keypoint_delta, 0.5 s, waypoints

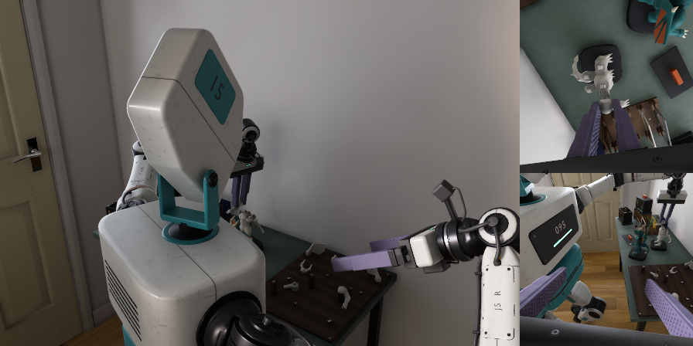R 182 461 739, -70 48 53, 67 18 72, 128. L -75 643 1368, -13 98 14, -78 -2 -63, 21. Camera 1533, 0 37 93, 100 1 0

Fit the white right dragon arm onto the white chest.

R500500500 L499517501516500515483499488
